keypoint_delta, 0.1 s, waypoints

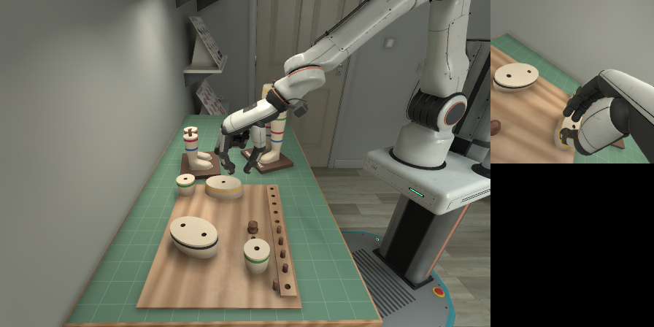R -14 355 597, -8 100 0, -100 -8 4, 23, tips 22 44 176, 33 88 178, 9 89 178, -14 57 94, -30 56 84. Base. Camera 492, 0 50 87, 100 -1 0

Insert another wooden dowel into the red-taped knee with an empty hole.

R549520440507500500497500500t500501500i500500500m500500500r500500500l500500500 B500499500
